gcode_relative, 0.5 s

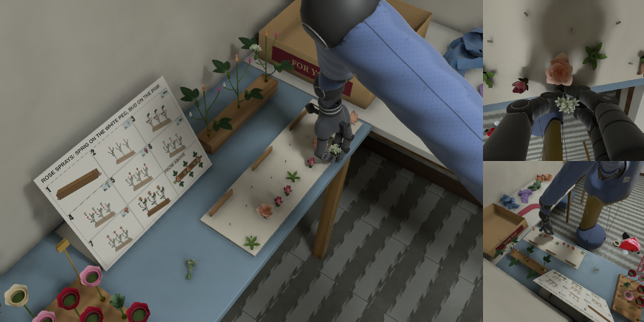R 159 -843 35, -15 10 -98, -93 -36 11, 0, tips 0 -12 177, 15 11 179, -15 9 178. Base. Camera 730 -60 1183, -22 -58 -78, -94 35 0

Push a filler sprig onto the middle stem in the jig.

G91 G1 X0.3 Y0.3 Z7.6
M100 (thumb) 0.0 1.1 0.3
M100 (index) 0.0 -1.0 0.3
